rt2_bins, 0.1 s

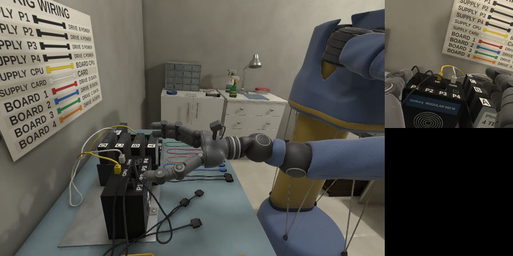R 415 -950 1003, 2 -100 -4, -98 -3 20, 141, tips 0 -83 177, 15 80 178, -15 81 178. Base. Camera 787 -902 1231, -91 9 -41, 7 100 7

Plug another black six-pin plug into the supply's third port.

0 128 127 129 143 127 123 47 128 130 128 128 124 128 128 124 128 128 128 128
